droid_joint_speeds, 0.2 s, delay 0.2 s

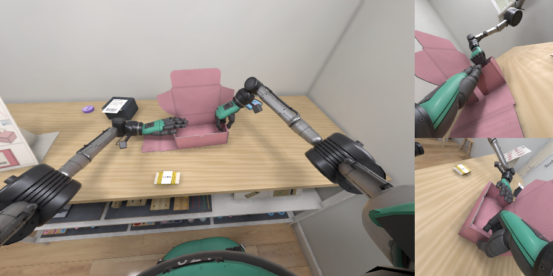R joints 58 30 -43 66 84 -84 -69, 557 -154 44, 1 -1 -100, 2 100 -1, 2, tips 15 31 124, 17 51 122, 7 45 59, -11 43 56, -22 42 51. L joints 58 21 -53 36 130 -76 -99, 565 80 3, -2 -61 -79, -9 79 -61, 28, tips 49 -106 74, 27 -144 97, 4 -154 102, -18 -144 98, -40 -121 86. Torso joints 284. Base. Head -8 43. Camera 111 -11 488, 67 -11 -74, -14 -99 1

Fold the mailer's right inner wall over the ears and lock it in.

[-0.02, -0.01, 0.01, -0.02, 0.01, 0.02, -0.02, 1.00, -0.002, -0.006, 0.003, 0.000, 0.006, 0.003, 0.000, 0.000, 0.000, 0.000, 0.000, 0.000, 0.000, 0.000, 0.000, 0.00, 0.00, 0.00, -0.01, 0.00, 0.00, 0.00, 0.70, 0.000, 0.000, 0.000, 0.000, 0.000, 0.000, 0.000, 0.000, 0.000, 0.000, 0.000, 0.000, 0.000, 0.000, 0.000, 0.000, 0.000, 0.000, 0.00, 0.00, 0.00]
